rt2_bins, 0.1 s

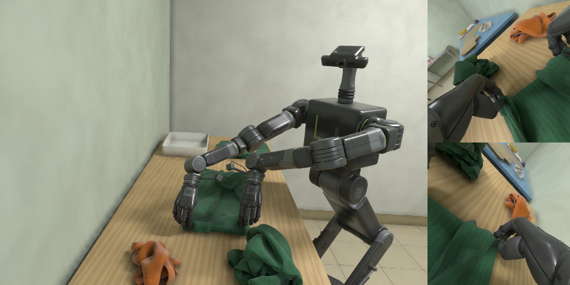R 688 -57 29, 10 -4 -99, 56 83 2, 0, tips 16 48 121, 27 55 126, 5 57 126, -13 49 122, -27 51 109. L 507 53 58, 5 -1 -100, -64 -77 -3, 0, tips 17 -47 121, 22 -61 125, 4 -59 124, -13 -55 122, -28 -57 109. Base. Camera 1120 932 678, -45 -84 -29, -89 46 5

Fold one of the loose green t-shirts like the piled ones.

0 128 128 128 128 128 128 255 128 128 128 128 128 128 128 128 128 128 128 128 128 128 128 130 128 125 128 128 128 255 128 128 128 128 128 128 128 128 128 128 128 128 128 128 128 128 128 128
